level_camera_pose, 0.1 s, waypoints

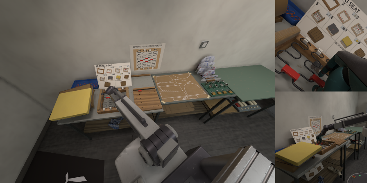R -264 806 634, 0 100 0, -13 0 99, 7, tips 15 29 122, 15 67 123, 7 34 79, -8 30 74, -18 31 63. Base. Camera 1683, 0 76 65, 100 0 0
R434701408500600500487500599007t500500500i500500500m500500500r500500500l500500500 B500500500

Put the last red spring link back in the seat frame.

R434700409500600500487500599007m499502507r499501504l500501507
